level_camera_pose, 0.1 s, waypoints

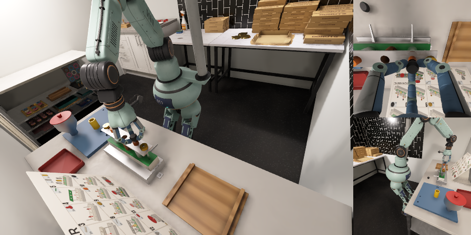R -234 413 401, 0 100 0, 41 0 -91, 21, tips 0 -19 145, 17 10 146, -15 8 145. Base. Camera 1397, -11 65 75, 99 17 0
R441603350500600500541500409021t500500500i500500500m500500500 B500500500

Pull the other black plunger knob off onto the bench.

R441603350500600500541500409005t500523487i471483479m528485480
